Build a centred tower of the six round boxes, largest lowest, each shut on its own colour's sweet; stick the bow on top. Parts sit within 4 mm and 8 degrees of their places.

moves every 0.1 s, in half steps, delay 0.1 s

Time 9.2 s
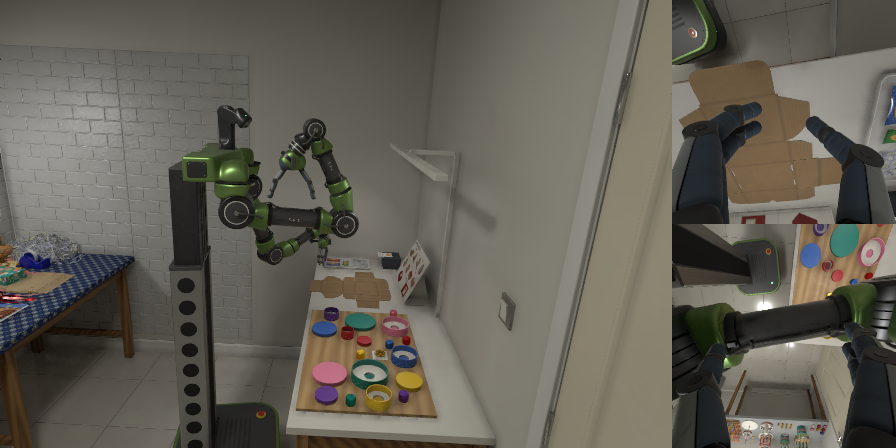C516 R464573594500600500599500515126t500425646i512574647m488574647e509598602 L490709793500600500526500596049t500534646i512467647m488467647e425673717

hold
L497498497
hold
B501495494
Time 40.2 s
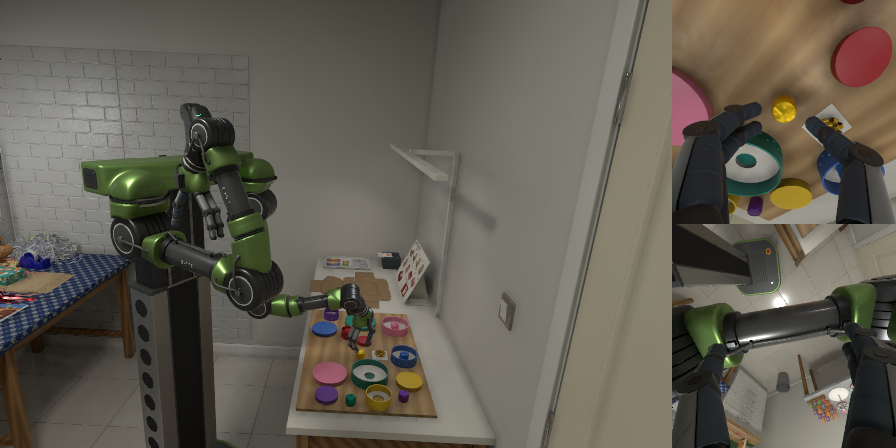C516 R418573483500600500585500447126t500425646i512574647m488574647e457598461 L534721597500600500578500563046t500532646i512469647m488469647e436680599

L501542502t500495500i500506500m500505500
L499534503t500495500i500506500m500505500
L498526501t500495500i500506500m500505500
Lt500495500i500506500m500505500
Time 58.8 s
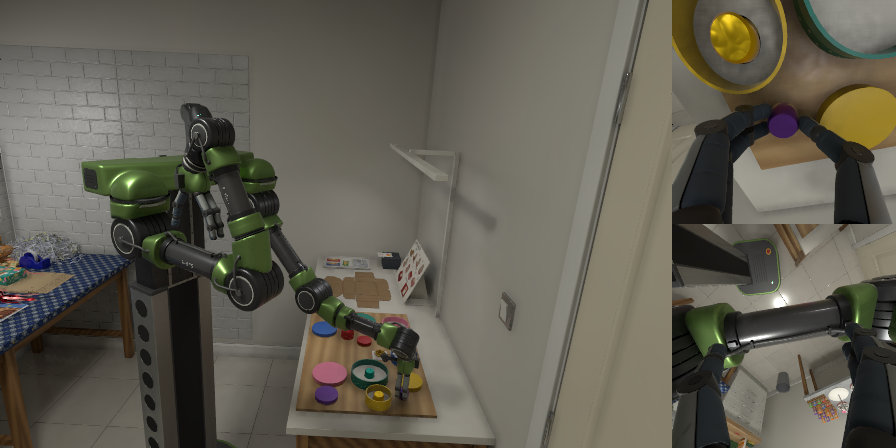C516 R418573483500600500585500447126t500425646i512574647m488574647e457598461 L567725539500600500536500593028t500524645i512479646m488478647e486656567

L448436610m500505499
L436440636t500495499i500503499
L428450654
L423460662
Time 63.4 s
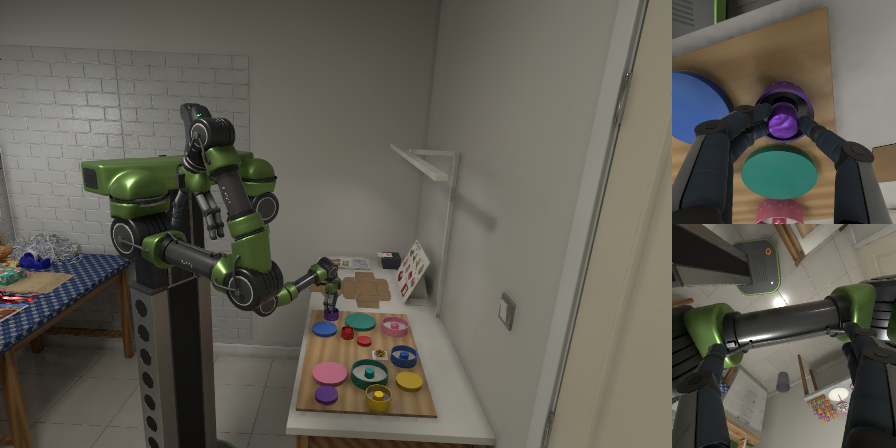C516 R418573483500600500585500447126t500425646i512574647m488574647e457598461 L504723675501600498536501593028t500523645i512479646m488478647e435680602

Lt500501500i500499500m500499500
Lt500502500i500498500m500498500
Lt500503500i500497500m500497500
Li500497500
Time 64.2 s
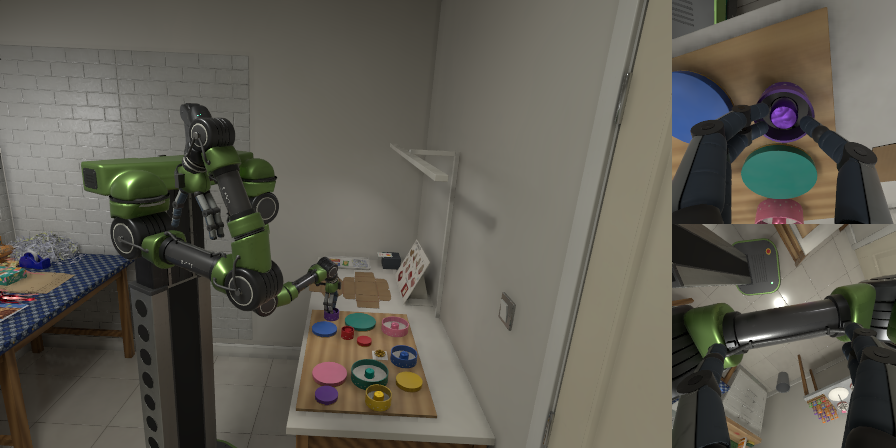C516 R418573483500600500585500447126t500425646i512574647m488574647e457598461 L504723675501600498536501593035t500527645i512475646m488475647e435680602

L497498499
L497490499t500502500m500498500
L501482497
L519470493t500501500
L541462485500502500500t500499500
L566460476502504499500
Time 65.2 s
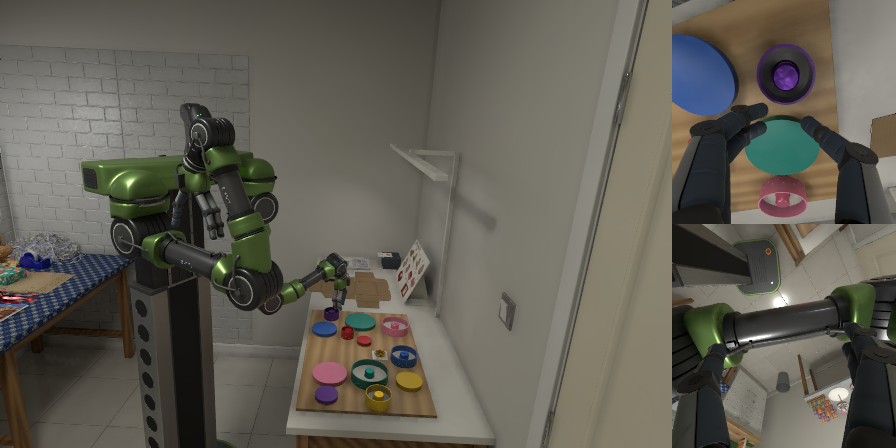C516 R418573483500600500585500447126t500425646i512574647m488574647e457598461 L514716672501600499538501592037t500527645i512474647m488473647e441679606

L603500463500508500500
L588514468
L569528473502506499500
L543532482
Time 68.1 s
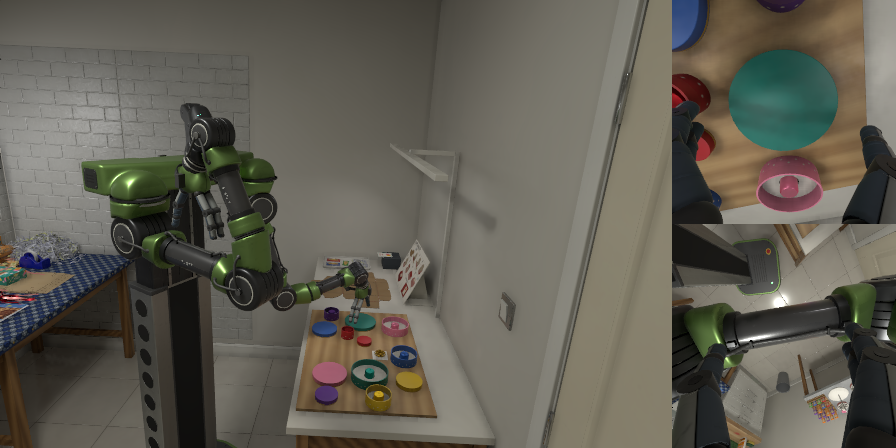C516 R418573483500600500585500447126t500425646i512574647m488574647e457598461 L537723664500600500544500590126t500591635i512410636m488409636e453677610

L497534499t500495504i500506504m500505504
L497532499t500494504i500506504m500506504
L497530499t500494504i500506504m500506504
L497524499t500493504i500505504m500506504
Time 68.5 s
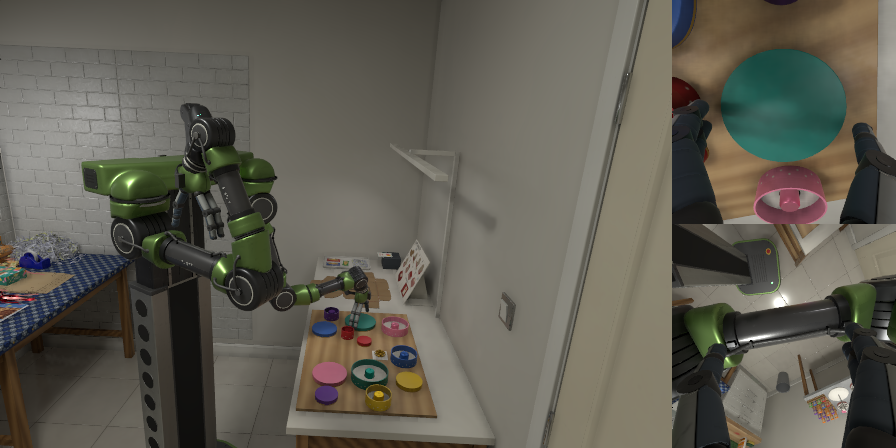C516 R418573483500600500585500447126t500425646i512574647m488574647e457598461 L537728664500600500544500590126t500584641i512416641m488416640e452677609

L497520499t500494503i500505503m500505503
Lt500494503i500506503m500506503
Lt500499500i500508503m500506503
Lt500499500i500503501m500501500
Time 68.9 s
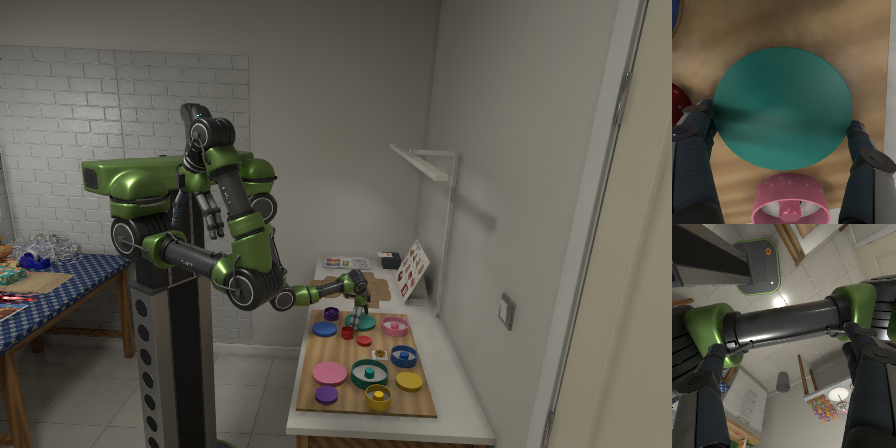C516 R418573483500600500585500447126t500425646i512574647m488574647e457598461 L537731664500600500544500590126t500579644i512421644m488421644e452677609

Lt500495502i500504502m500503501
L498502501t500489504i500505502m500504501
Lt500488505i500507503m500506503
Lt500490504i500508503
L497498499
L497494499
L497482497
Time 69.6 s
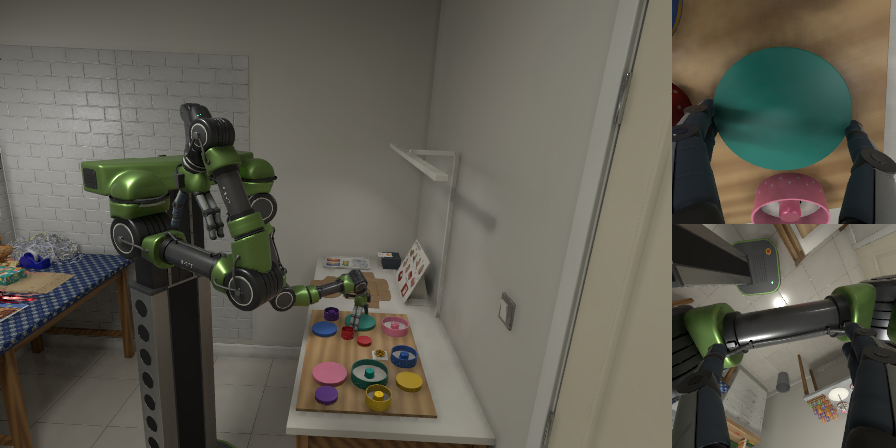C516 R418573483500600500585500447126t500425646i512574647m488574647e457598461 L537731664500600500544500590126t500577644i512422644m488422644e452677609

L501462496500504500500
L508438482502506499500
L520416461502510499500
L532406429504512499500
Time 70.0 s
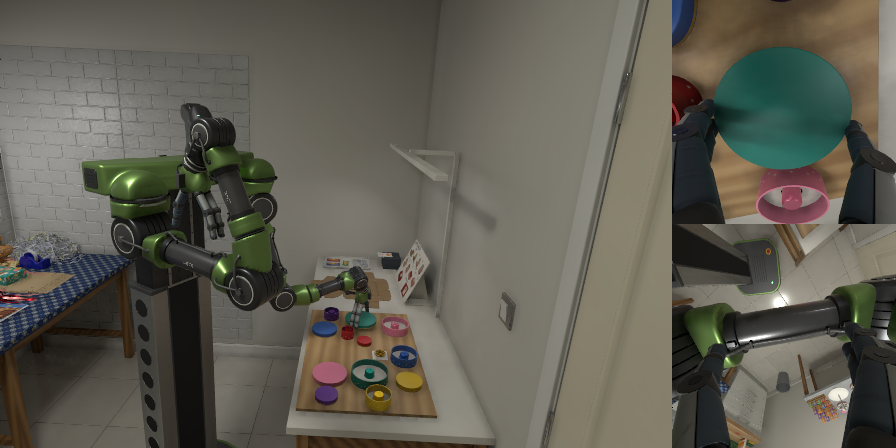C516 R418573483500600500585500447126t500425646i512574647m488574647e457598461 L538726662500600500545500589126t500577644i512422644m488422644e452677609

L544406397503514497500
L550418367503516497500
L549436346501516497500
L541452332502514499500
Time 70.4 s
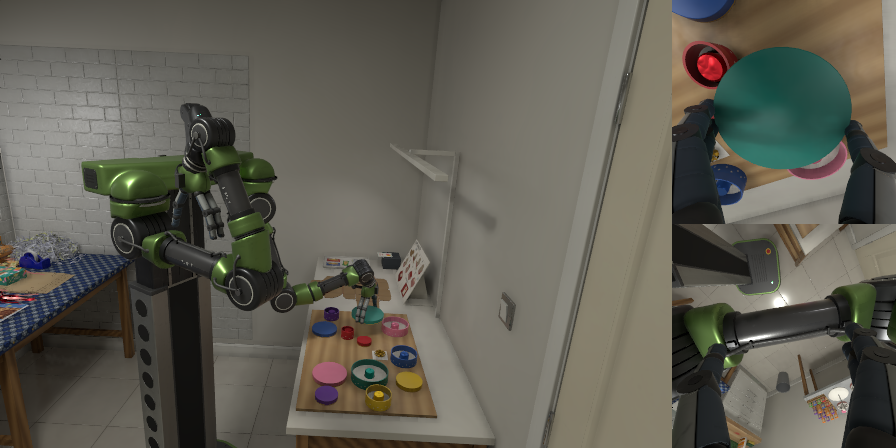C516 R418573483500600500585500447126t500425646i512574647m488574647e457598461 L545712647502600502552497586126t500577644i512422644m488422644e454677607

L532468325502514499500
L522478320501514497500
L510490318501514497500
L498498318501516497500
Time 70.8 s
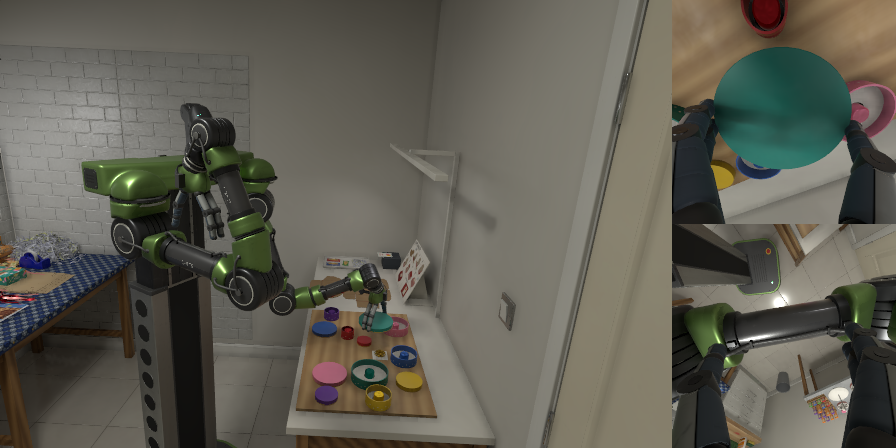C516 R418573483500600500585500447126t500425646i512574647m488574647e457598461 L550707621503600504558495581126t500577644i512422644m488422644e456677601

L487506317503516497500
L477512319503516497500
L467518321501514497500
L458524330502514499500
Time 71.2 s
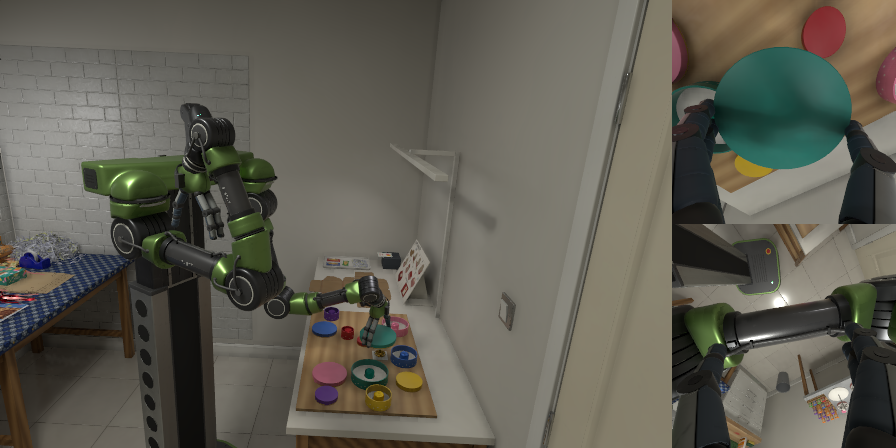C516 R418573483500600500585500447126t500425646i512574647m488574647e457598461 L549708593505600506564493576126t500577644i512422644m488422644e454677595

L450530346502514499500
L449536372502514499500
L456538401501512497500
L465538434
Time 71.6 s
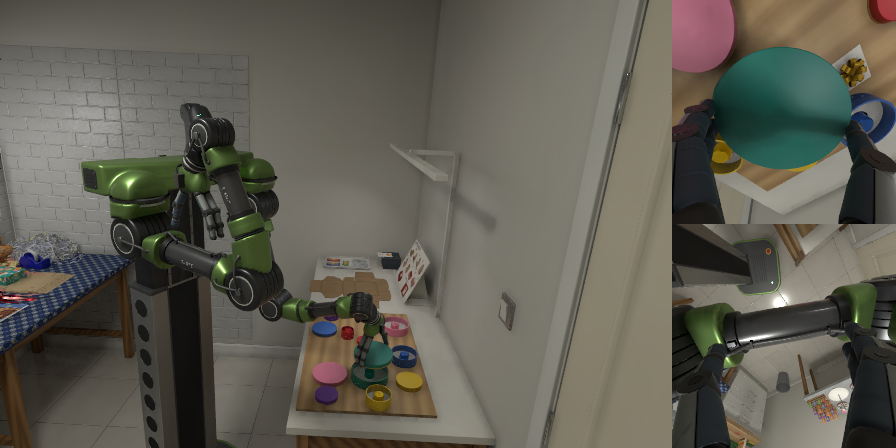C516 R418573483500600500585500448126t500425646i512574647m488574647e457598461 L542713570506600507569491571126t500577644i512422644m488422644e451677591

L478534463
L489526483498502501500
hold
hold
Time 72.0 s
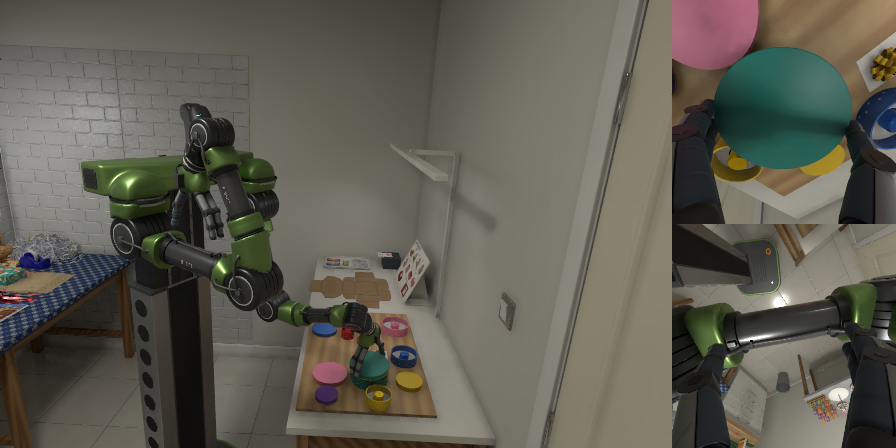C516 R417573483500600500585500448126t500425646i512574647m488574647e457598461 L539718564507600507571490570126t500577644i512422644m488422644e448678590

hold
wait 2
L499502503
L501506504501500497500
L502510506
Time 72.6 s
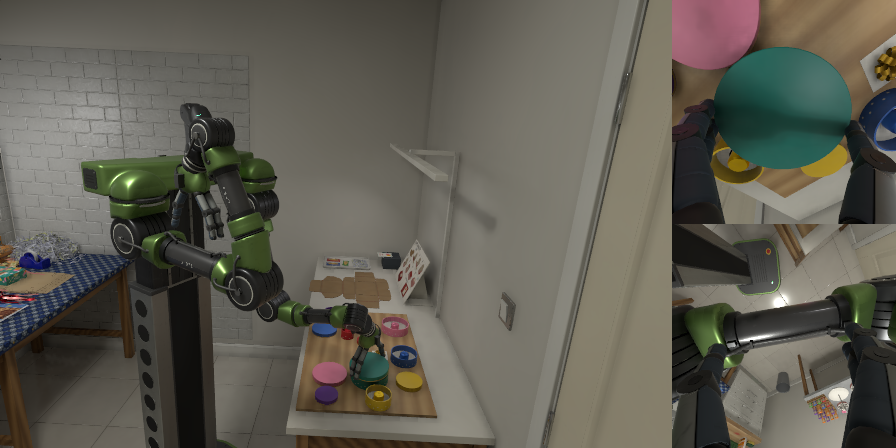C516 R417573483500600500585500447126t500425646i512574647m488574647e457598461 L539719564506600506571491569126t500577644i512422644m488422644e448678590

L501510504
L501508504
L502506506
L503504508
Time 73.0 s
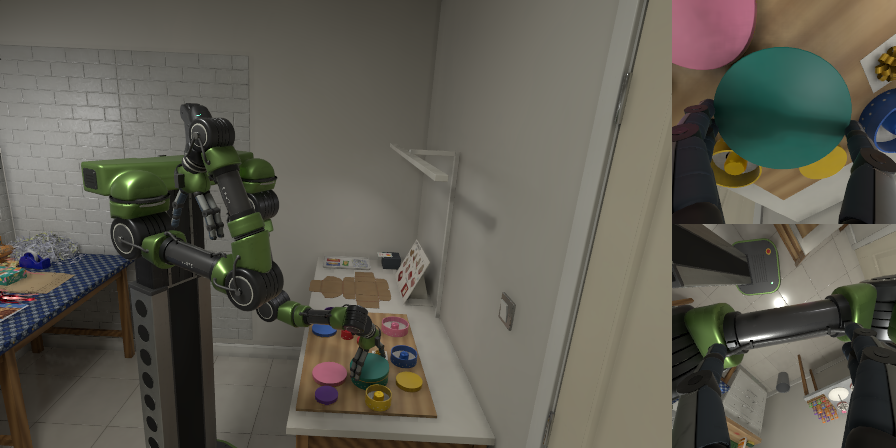C516 R418573483500600500585500447126t500425646i512574647m488574647e457598461 L540720564507600507571490569126t500577644i512422644m488422644e448678590

L505502507i500509504m500505502
L504504505
L501506504499500503500
L501508504495500504500
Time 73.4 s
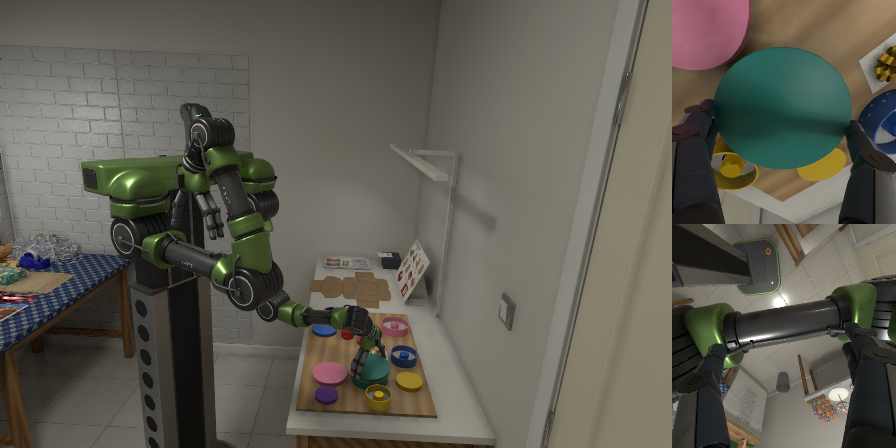C516 R418573483500600500585500447126t500425646i512574647m488574647e457598461 L541721565507599507571490569126t500577644i512422645m488422644e448678590

L501510504494500506500
L501510504492500507500
L498512501492500507500
L497510499494500506500
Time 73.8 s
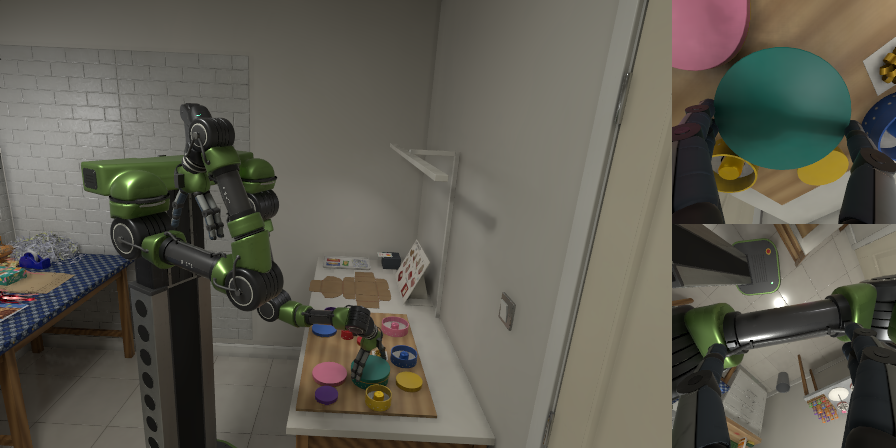C516 R417573483500600500585500447126t500425646i512574647m488574647e457598461 L541723565504600504572494570126t500576644i512422645m488422644e449678590

L496510499495500504500
L497508499497500503500
L497506499
L497504499
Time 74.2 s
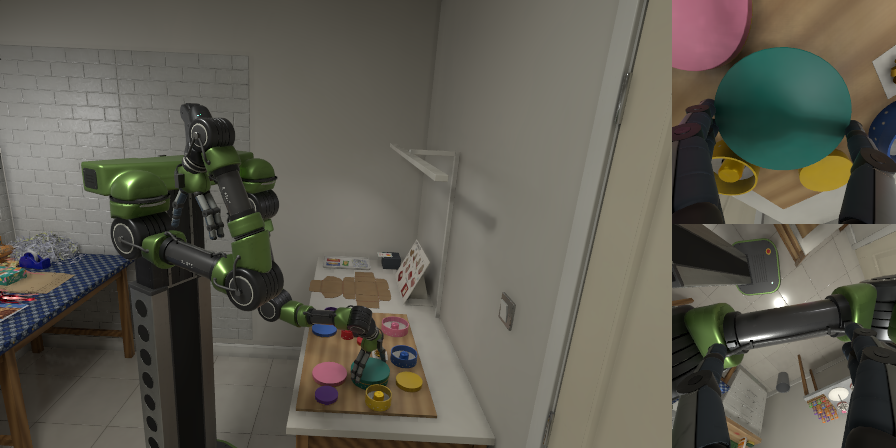C516 R418573483500600500585500447126t500425646i512574647m488574647e457598461 L541725565501600502572498570126t500577644i512422645m488422644e450678590

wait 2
Lt500496502i500504502m500502501
Lt500499500i500500501m500499500
L498500501t500501500i500499499m500498499
Lt500502499i500498498m500497498
Lt500504498i500497497m500497497
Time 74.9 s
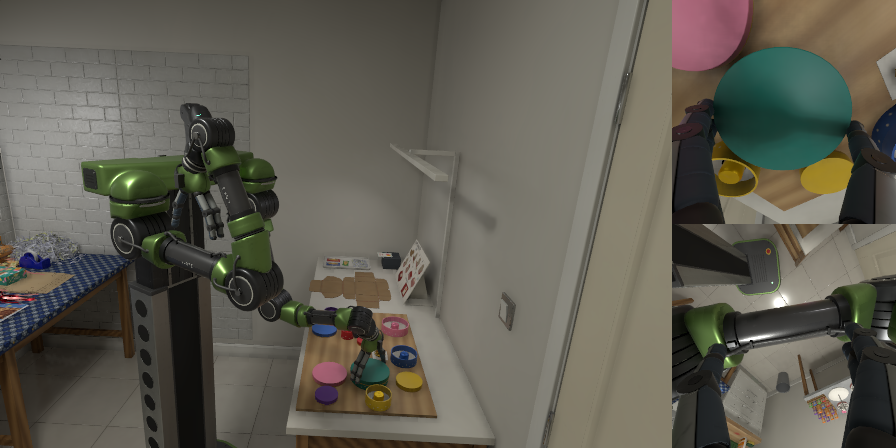C516 R418573483500600500585500447126t500425646i512574647m488574647e457598461 L541725565501600501572499570126t500579643i512421644m488420644e450678590

Lt500508495i500493495m500493495
Lt500507496i500495496m500496497
Lt500503498i500498499m500499500
Lm500501501
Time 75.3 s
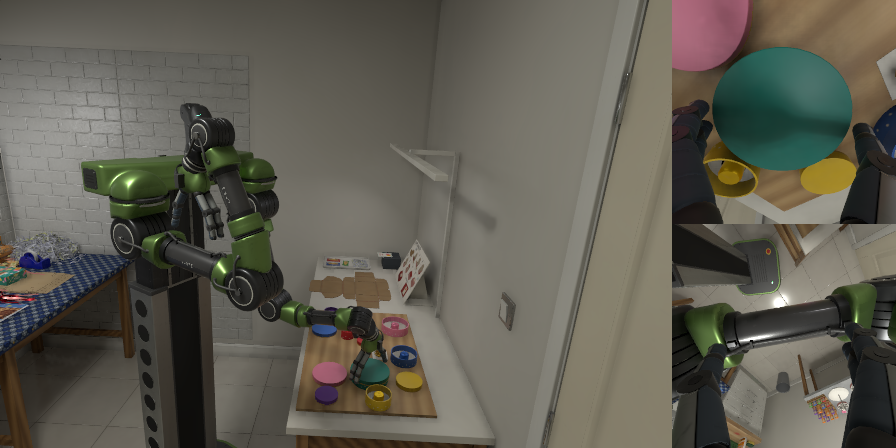C516 R417573483500600500585500447126t500425646i512574647m488574647e457598461 L540725565501600501572499570126t500585639i512415640m488416641e450678590

Li500501501
L498496501
L498494501
L500484506
L504472516
L514462538
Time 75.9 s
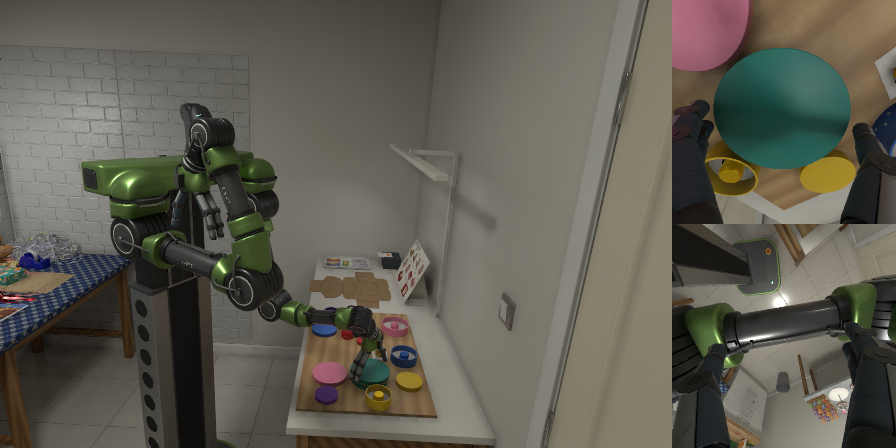C516 R418573483500600500585500447126t500425646i512574647m488574647e457598461 L541724565501600501572499570126t500585640i512416641m488416641e450678590

L525462570
L539466603
L550470633
L558476649500500500500
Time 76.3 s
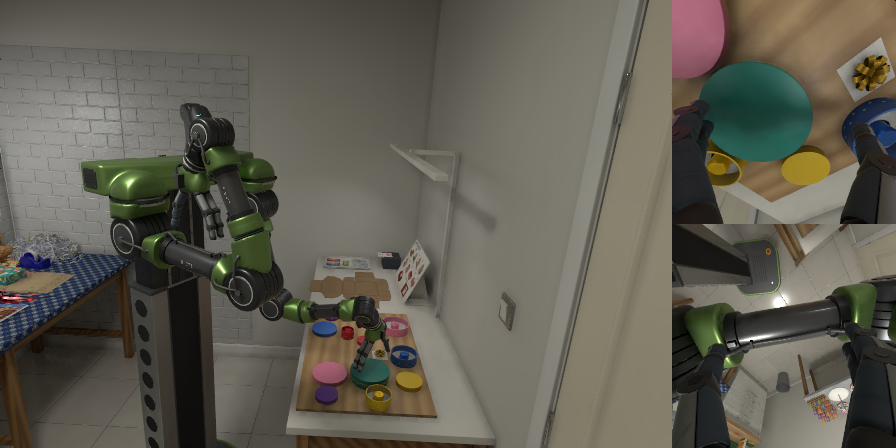C516 R417573483500600500585500448126t500425646i512574647m488574647e457598461 L545719575501600501572499570126t500585640i512416641m488416641e451678592

L560478659
L560482661
L560484661
L560486661
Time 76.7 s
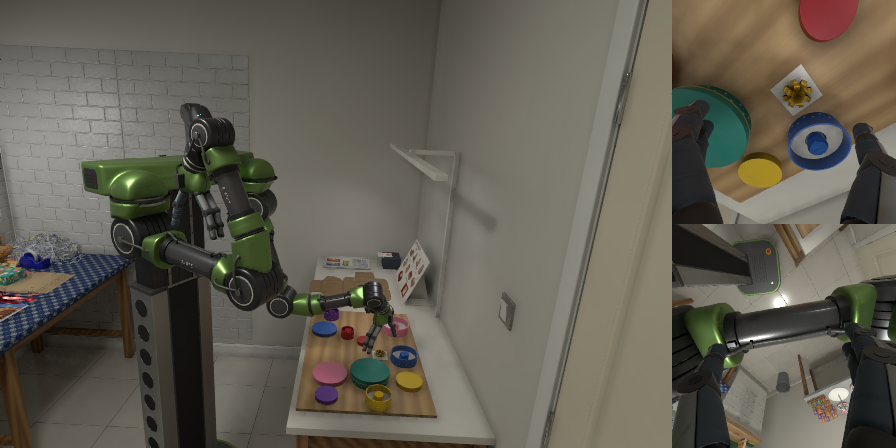C516 R418573483500600500585500447126t500425646i512574647m488574647e457598461 L554716599500600500572500570126t500585640i512416641m488416641e456677596

L560488661
L561492663500500500500
L561494663
L559498657
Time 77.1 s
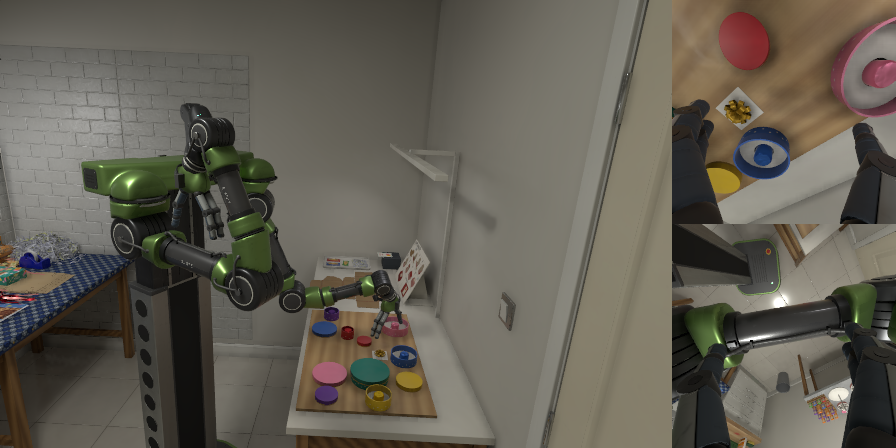C516 R418573483500600500585500447126t500425646i512574647m488574647e457598461 L564715623500600500572500570126t500585640i512416641m488416641e465674602

L556504648
L547510630
L537520603
L524524572
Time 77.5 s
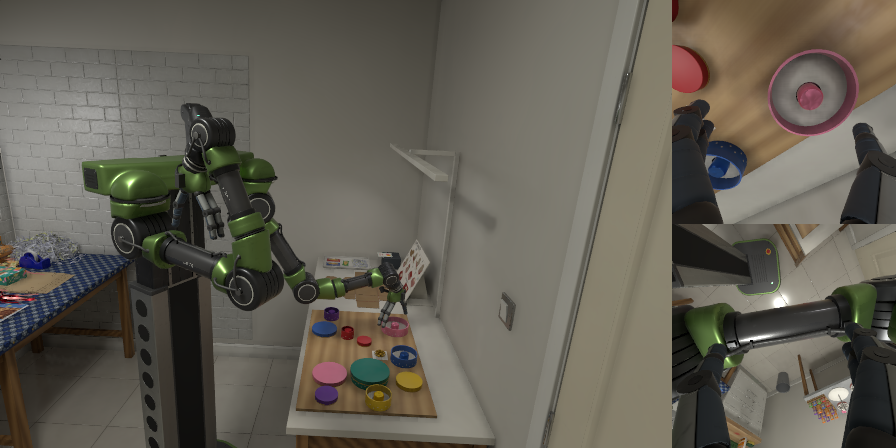C516 R418573483500600500585500447126t500425646i512574647m488574647e457598461 L573716645499600500572501569126t500585640i512416641m488416641e476668610

L512526540
L504520518
L500512506
hold
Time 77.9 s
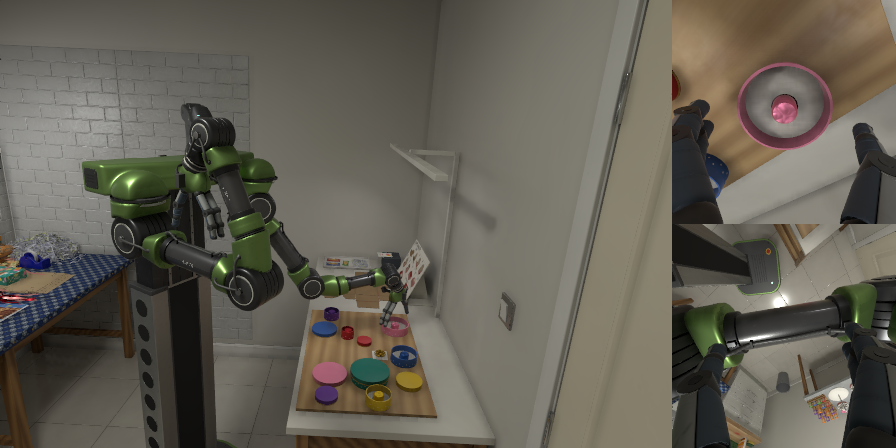C516 R418573483500600500585500447126t500425646i512574647m488574647e457598461 L575720652499600500572500569126t500585640i512416641m488416641e480665614

hold
hold
Lt500496503i500505503m500505503
L499500498t500495503m500506503
L499504498t500495503i500505503m500506503
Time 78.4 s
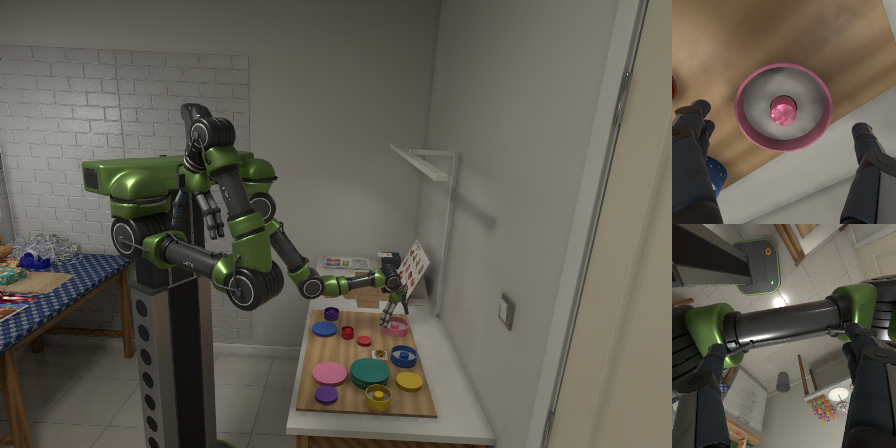C516 R418573483500600500585500447126t500425646i512574647m488574647e457598461 L575721652500600500572500570126t500583641i512418642m488418642e480665614

L500508500t500494503i500505503m500505503
L498512501t500495503i500505503
L498518501i500505502m500503502
L496520499t500496502i500505502m500505502
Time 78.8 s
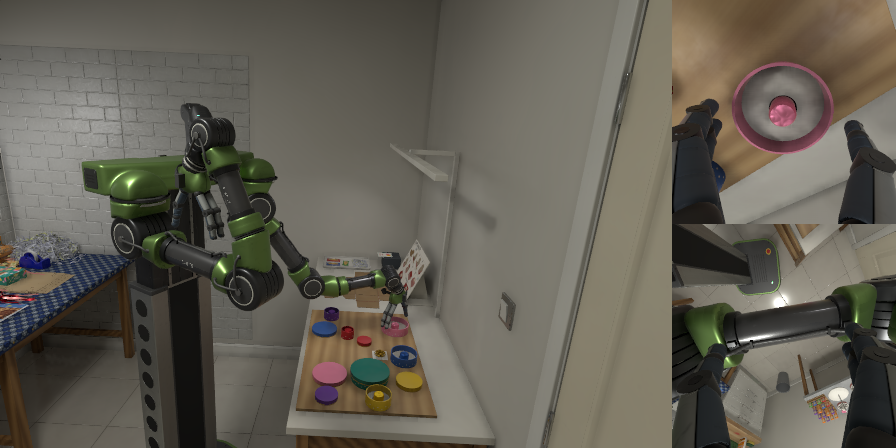C516 R418573483500600500585500447126t500425646i512574647m488574647e457598461 L576722652500600500572500569126t500577644i512424645m488423645e480665614

L497522499t500495501i500505501m500505501
L497520499t500495501i500506501
L497518499t500495500i500505500m500505500
L497512499t500496500i500504500m500505500
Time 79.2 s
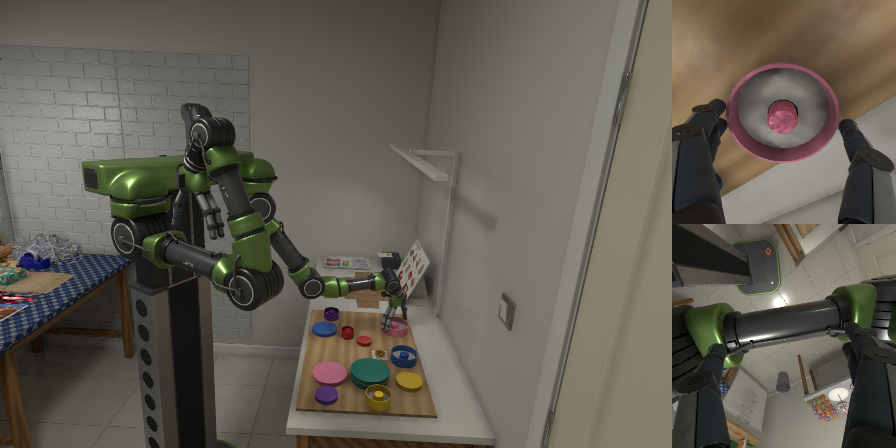C516 R418573483500600500585500447126t500425646i512574647m488574647e457598461 L576726652500600500572500569125t500571646i512431647m488429647e480665614

L497508499t500496500i500504500m500505500
Lt500496500i500504500m500505500
Lt500500499i500504500m500505500
Lt500499500i500501500m500501500
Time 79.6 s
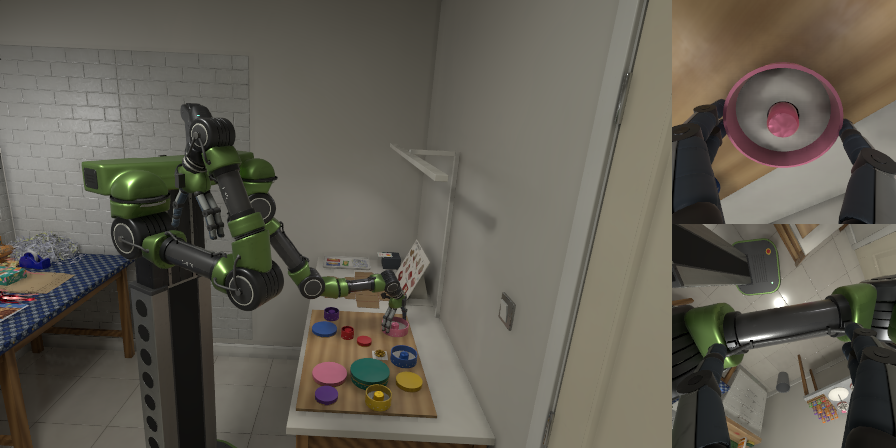C516 R418573483500600500585500447126t500425646i512574647m488574647e457598461 L576727652500600500572500569117t500568646i512434647m488434647e480665614

Lt500496501i500503501m500503501
Lt500491503i500505502m500505502
Lt500490503i500507502m500507502
Lt500490502i500508502m500508502
L496494499
L495488498i500509501
L491474486
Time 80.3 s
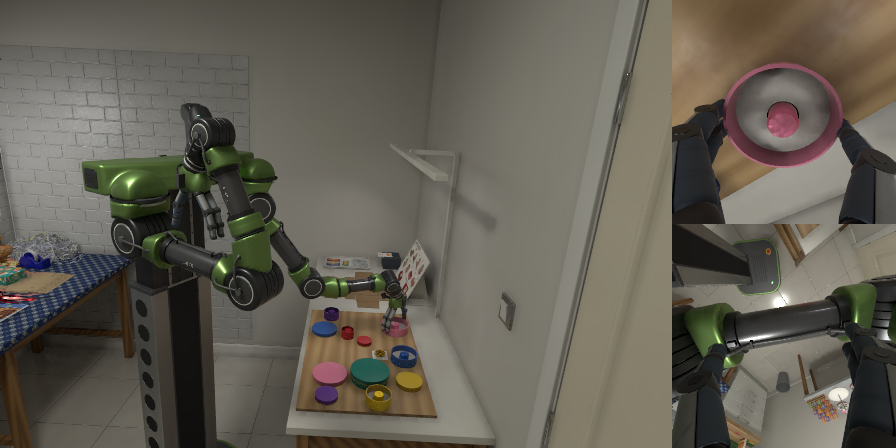C516 R418573483500600500585500448126t500425646i512574647m488574647e457598461 L576727652500600500572500569113t500565646i512435647m488435647e480665614

L487462471
L476452441
L464450411
L449452382
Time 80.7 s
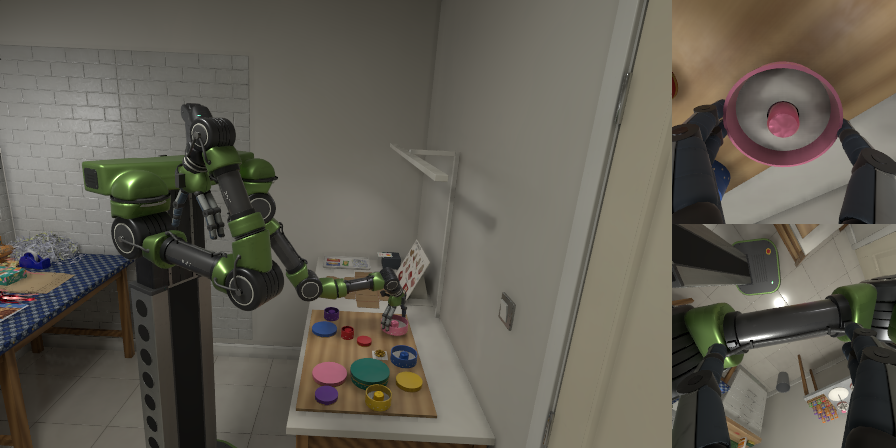C516 R418573483500600500585500447126t500425646i512574647m488574647e457598461 L574722648500600500572500570113t500565646i512435646m488435647e478667613

L441454362
L437458349
L435462343
L432468342
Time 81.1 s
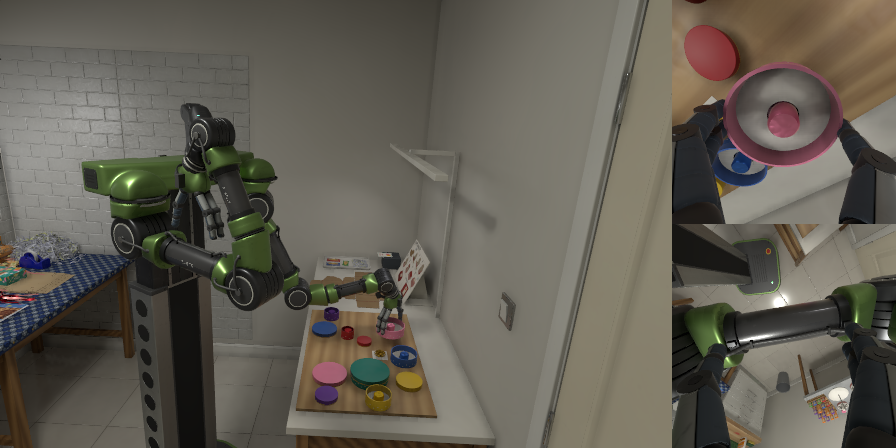C516 R418573483500600500585500447126t500425646i512574647m488574647e457598461 L566716627500600501572499570113t500565646i512435646m488435647e469672605

L432472342
L432476342
L433478339
L433482339
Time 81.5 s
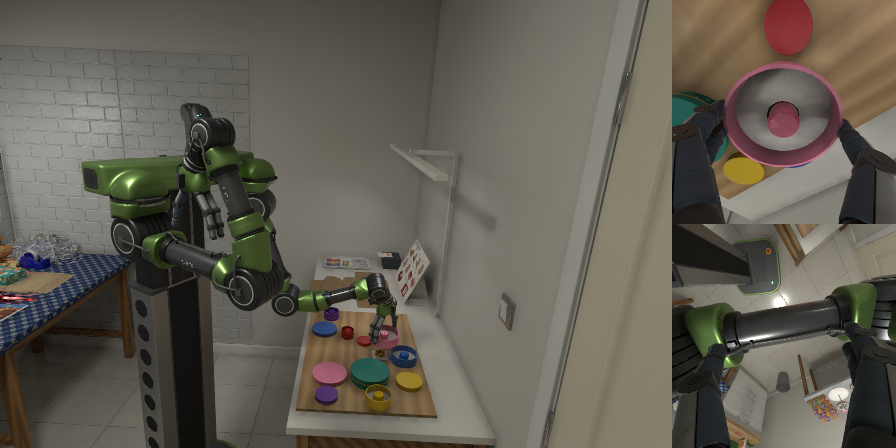C516 R418573483500600500585500447126t500425646i512574647m488574647e457598461 L556711603500600501572499570113t500565646i512435646m488435647e460676598

L434486341
L437494349
L441500360
L450510384
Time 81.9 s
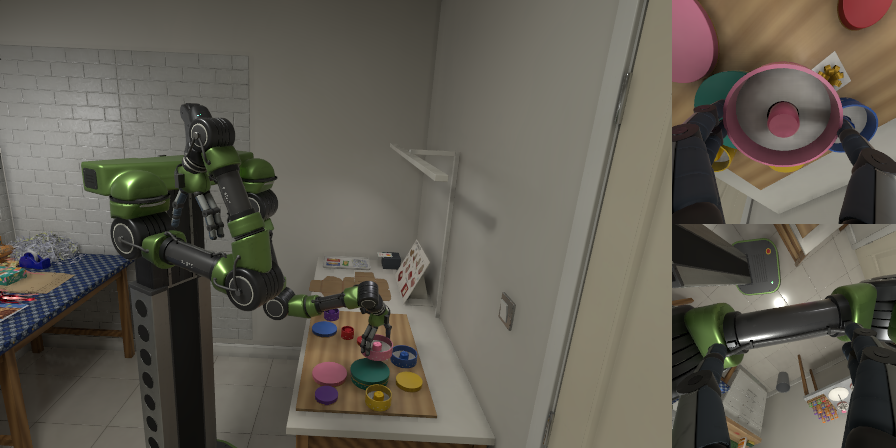C516 R418573483500600500585500447126t500425646i512574647m488574647e457598461 L546710579500600501572499570113t500565646i512435646m488435647e454677593

L461520410
L473526444
L485526471
L494518489
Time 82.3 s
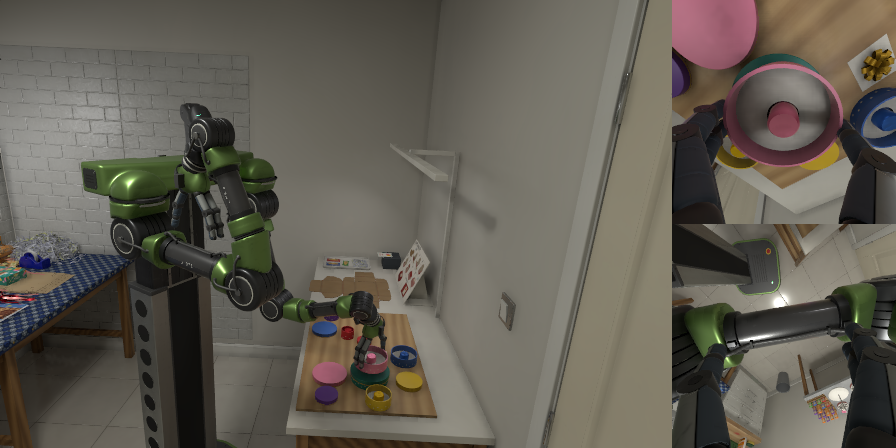C516 R418573483500600500585500448126t500425646i512574647m488574647e457598461 L541713566500600501572499570113t500565646i512435646m488435647e452677590

hold
hold
hold
hold
L499506503497500499500
